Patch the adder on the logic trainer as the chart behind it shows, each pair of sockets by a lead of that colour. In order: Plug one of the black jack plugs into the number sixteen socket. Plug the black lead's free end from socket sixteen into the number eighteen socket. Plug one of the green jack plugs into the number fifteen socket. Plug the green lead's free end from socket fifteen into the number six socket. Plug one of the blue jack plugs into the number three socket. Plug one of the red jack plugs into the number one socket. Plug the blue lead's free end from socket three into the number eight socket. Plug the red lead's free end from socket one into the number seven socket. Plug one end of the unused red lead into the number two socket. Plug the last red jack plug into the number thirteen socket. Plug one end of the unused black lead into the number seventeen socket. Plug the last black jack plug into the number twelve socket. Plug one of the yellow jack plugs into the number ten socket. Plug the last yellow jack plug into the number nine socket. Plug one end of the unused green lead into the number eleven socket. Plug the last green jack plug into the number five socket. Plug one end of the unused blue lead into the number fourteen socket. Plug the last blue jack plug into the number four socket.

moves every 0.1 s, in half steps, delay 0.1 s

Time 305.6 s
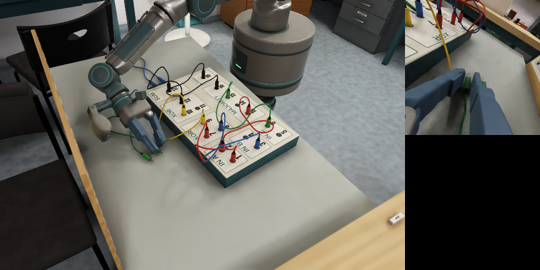C543 R470653398561546435433485427017e496583498

hold
hold
R501504502500500500497
hold
R501504502500500500483
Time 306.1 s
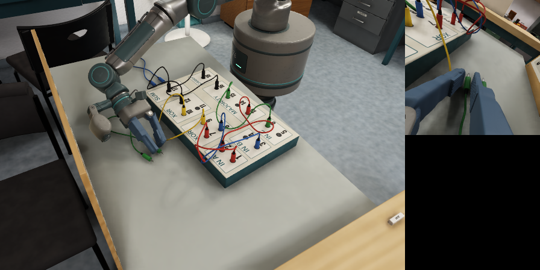C543 R470653398561546435434485427017e496584498

R501502502
hold
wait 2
R501498502
R501492502
R501480502
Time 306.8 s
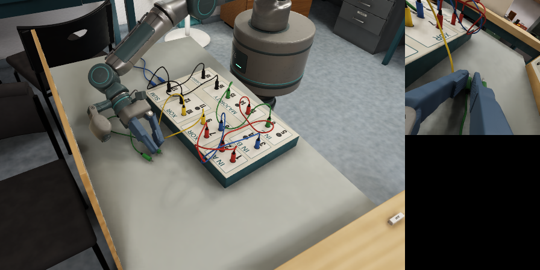C543 R470653398561546435434485427010e496585498

R502466504
R503454505
R502450504
R502458504
R502472504
